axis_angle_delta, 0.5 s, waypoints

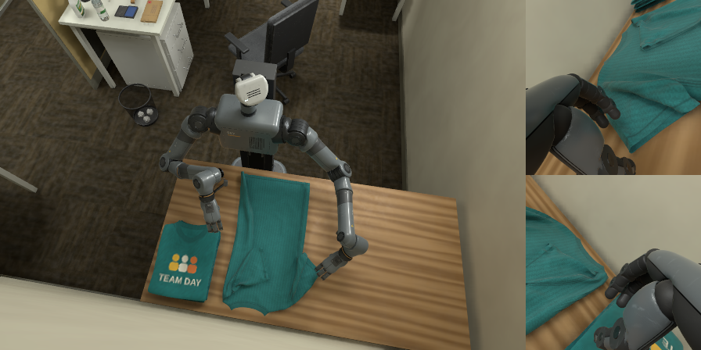R 498 -64 212, 15 6 -99, 92 37 17, 36, tips 17 20 123, 26 73 125, 6 73 125, -15 73 121. L 584 442 69, 10 -10 -99, -73 67 -14, 51, tips 17 -13 124, 27 -81 125, 6 -81 125, -16 -81 121. Base. Camera 837 198 1557, -41 -7 -91, -17 99 0

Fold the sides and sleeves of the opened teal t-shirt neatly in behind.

right position: 0.0 0.0 0.0; gripper: 3.6; thumb: 0.0 0.0 0.0; index: 0.0 0.0 -0.1; middle: 0.0 0.0 0.0; ring: 0.0 0.0 0.0
left position: 0.4 -0.6 -1.2; gripper: 4.0; thumb: 0.0 -0.7 0.0; index: 0.0 0.6 0.0; middle: 0.0 0.5 0.0; ring: 0.0 0.8 0.0
base: 0.0 0.0 0.0
